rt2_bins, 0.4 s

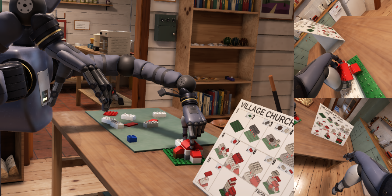R 327 -500 1110, 0 0 -100, 100 0 0, 96, tips 15 -12 123, 21 106 124, 4 106 125, -13 107 122, -28 104 102. L 626 61 863, 1 1 -100, -27 96 1, 38, tips 15 -11 124, 16 -82 125, 6 -45 63, -10 -43 56, -22 -42 51. Base. Camera 485 -1348 1295, -1 98 -19, 100 2 5

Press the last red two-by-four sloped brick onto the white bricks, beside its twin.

0 128 128 128 128 128 128 0 128 128 128 128 128 128 128 128 128 128 128 128 128 128 128 128 128 135 126 127 128 195 128 128 128 128 128 128 128 128 128 128 128 128 128 128 128 128 128 128
